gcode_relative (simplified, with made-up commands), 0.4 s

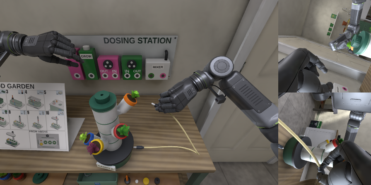R 456 -74 228, 35 69 -63, -89 45 0, 3, tips 16 33 124, 16 57 126, 6 45 62, -10 43 56, -22 42 51. L 513 206 374, 38 -67 -64, 40 74 -54, 12, tips 15 -28 124, 15 -66 125, 6 -43 74, -10 -40 67, -21 -39 60. Base. Head 0 33. Camera 123 1 550, 79 0 -61, 0 -100 0

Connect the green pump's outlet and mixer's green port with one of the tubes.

T1 G91 G1 X51.9 Y22.9 Z74.0 A6.0 B-1.9 C-13.2 S0.0
T1 M100 (thumb) -1.4 1.4 -0.6
T2 G91 G1 X12.2 Y-7.2 Z-21.7 A-3.7 B15.8 C12.6 S12.5
